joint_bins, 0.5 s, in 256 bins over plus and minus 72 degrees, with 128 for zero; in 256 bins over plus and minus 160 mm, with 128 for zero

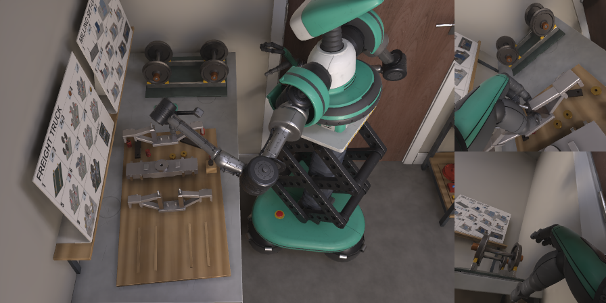R joints -31 32 -11 128 6 37 28, 363 -96 47, 70 69 -15, 29 -9 95, 96, tips 15 -12 123, 21 106 124, 4 106 125, -13 107 122, -28 104 102. L joints 123 109 -93 106 115 -85 -50, 368 468 155, 4 3 -100, -64 77 0, 9, tips 17 -29 124, 15 -62 125, 6 -45 65, -10 -42 56, -22 -41 51. Torso joints 210. Base. Camera -365 1139 1299, 37 -48 -79, -80 -60 -1

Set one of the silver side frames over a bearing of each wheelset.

128 128 128 128 128 128 128 255 128 128 128 128 128 128 128 128 128 128 128 128 128 128 128 122 104 131 137 125 143 156 0 127 128 128 128 128 128 128 128 127 128 127 127 128 127 127 128 128 128 128
